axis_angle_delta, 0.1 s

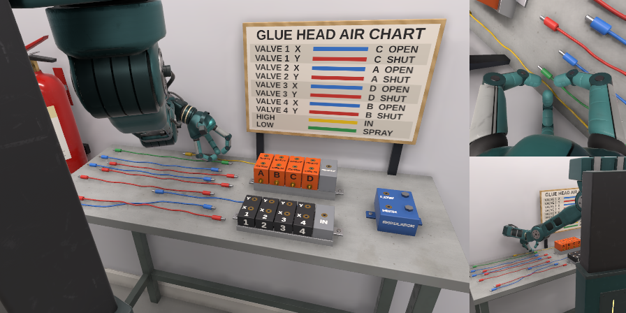R 536 199 31, 15 -45 -88, -27 84 -48, 23, tips 0 -20 136, 17 10 136, -16 10 136. Base. Camera -194 -362 534, 72 50 -48, 54 -84 -5

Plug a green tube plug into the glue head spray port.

position: 0.2 0.0 -0.2; rotation: -0.03 0.95 0.30 0.2; gripper: 2.4; thumb: 0.0 0.0 0.0; index: 0.0 0.0 0.0; middle: -0.1 0.1 0.0
base: 0.0 0.0 0.0
